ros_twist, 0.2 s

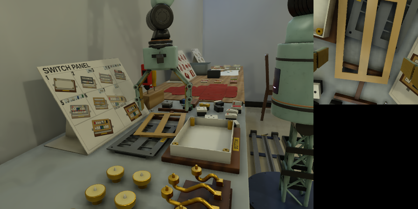R 574 412 65, -1 0 -100, 99 17 -1, 170. Base. Camera 291 1153 304, 37 -89 -26, -93 -38 -5

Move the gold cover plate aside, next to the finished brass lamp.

twist: {linear: {x: -0.002, y: -0.009, z: -0.110}, angular: {x: 0.00, y: 0.00, z: 0.00}}
gripper: {position: 0.169}
cmd_vel: {linear: {x: 0.000, y: 0.000}, angular: {z: 0.00}}
